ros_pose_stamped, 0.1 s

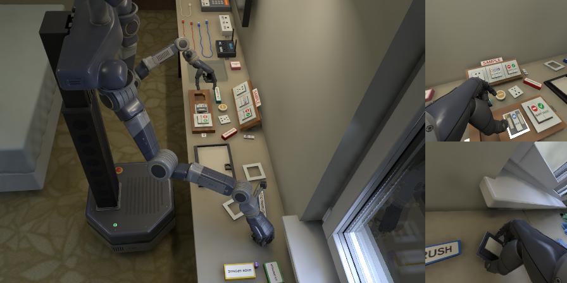R 577 -548 29, 0 0 -100, 67 -75 0, 37, tips 15 11 125, 14 82 126, 6 44 70, -10 41 62, -21 40 56. L 435 201 125, 0 -53 -85, -100 0 0, 40, tips 15 -9 124, 15 -84 126, 6 -43 74, -10 -40 66, -22 -39 59. Base. Camera 252 -1131 1327, 11 63 -77, 99 -11 6
right_pose: {position: {x: 0.5772, y: -0.5481, z: 0.0290}, orientation: {x: -0.934, y: -0.356, z: 0.002, w: 0.001}}
right_gripper: {position: 0.0368}
right_thumb: {thumb_x: 0.0149, thumb_y: 0.0112, thumb_z: 0.1249}
right_index: {index_x: 0.0145, index_y: 0.0823, index_z: 0.1256}
right_middle: {middle_x: 0.0062, middle_y: 0.0437, middle_z: 0.0696}
right_ring: {ring_x: -0.0098, ring_y: 0.0410, ring_z: 0.0616}
right_little: {little_x: -0.0213, little_y: 0.0401, little_z: 0.0558}
left_pose: {position: {x: 0.4350, y: 0.2008, z: 0.1254}, orientation: {x: 0.680, y: -0.680, z: 0.192, w: 0.195}}
left_gripper: {position: 0.0399}
left_thumb: {thumb_x: 0.0147, thumb_y: -0.0090, thumb_z: 0.1241}
left_index: {index_x: 0.0151, index_y: -0.0844, index_z: 0.1256}
left_middle: {middle_x: 0.0061, middle_y: -0.0434, middle_z: 0.0744}
left_ring: {ring_x: -0.0098, ring_y: -0.0399, ring_z: 0.0657}
left_little: {little_x: -0.0216, little_y: -0.0388, little_z: 0.0591}
base: {forward: 0.0000, left: 0.0000, turn_left: 0.000}

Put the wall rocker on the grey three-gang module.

right_pose: {position: {x: 0.5768, y: -0.5470, z: 0.0364}, orientation: {x: -0.933, y: -0.361, z: 0.002, w: 0.003}}
right_gripper: {position: 0.0177}
right_thumb: {thumb_x: 0.0151, thumb_y: 0.0183, thumb_z: 0.1243}
right_index: {index_x: 0.0153, index_y: 0.0743, index_z: 0.1250}
right_middle: {middle_x: 0.0062, middle_y: 0.0437, middle_z: 0.0694}
right_ring: {ring_x: -0.0099, ring_y: 0.0412, ring_z: 0.0619}
right_little: {little_x: -0.0210, little_y: 0.0401, little_z: 0.0557}
left_pose: {position: {x: 0.4351, y: 0.2005, z: 0.1254}, orientation: {x: 0.680, y: -0.680, z: 0.192, w: 0.195}}
left_gripper: {position: 0.0400}
left_thumb: {thumb_x: 0.0149, thumb_y: -0.0089, thumb_z: 0.1241}
left_index: {index_x: 0.0151, index_y: -0.0839, index_z: 0.1256}
left_middle: {middle_x: 0.0058, middle_y: -0.0435, middle_z: 0.0741}
left_ring: {ring_x: -0.0098, ring_y: -0.0399, ring_z: 0.0658}
left_little: {little_x: -0.0214, little_y: -0.0388, little_z: 0.0592}
base: {forward: 0.0002, left: 0.0002, turn_left: 0.000}
